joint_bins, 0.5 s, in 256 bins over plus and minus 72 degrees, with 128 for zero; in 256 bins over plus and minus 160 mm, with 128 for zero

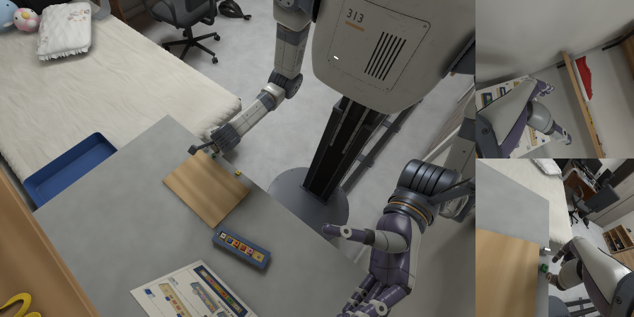R joints -10 3 -3 106 -32 -111 109, 322 -324 819, 0 0 -100, -39 -92 0, 13, tips 15 27 124, 15 67 125, 7 44 74, -10 40 66, -22 39 60. L joints 3 19 -9 142 -7 -57 131, 525 191 1257, 79 -59 14, -61 -75 26, 96, tips 15 12 123, 21 -106 124, 4 -106 125, -13 -107 122, -28 -104 102. Torso joints 838. Base. Camera 652 135 1642, -37 -38 -85, -68 73 -3

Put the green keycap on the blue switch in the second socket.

130 127 129 120 129 134 131 34 128 128 128 128 128 128 128 128 128 128 128 128 128 128 128 128 128 128 128 128 128 128 255 128 128 128 128 128 128 128 128 128 128 128 128 128 128 128 128 128 128 128
